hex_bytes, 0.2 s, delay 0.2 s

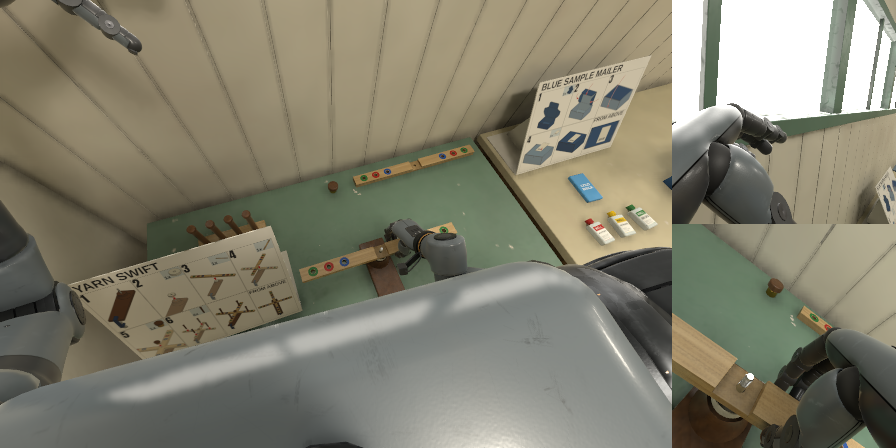R 168 710 276, -5 100 -2, -32 0 95, 30, tips 17 22 123, 26 69 125, 6 69 124, -15 69 121. L -225 152 366, 81 57 14, -14 43 -89, 96, tips 17 13 122, 29 -106 123, 6 -107 125, -18 -107 121. Base. Head -14 64. Camera 790, 0 90 44, 100 0 0

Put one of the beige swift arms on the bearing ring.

7FD80B803800800800D8B800800800800800800800800800800800800800800800800800800000800800800800800800800800800800800800800800800800800
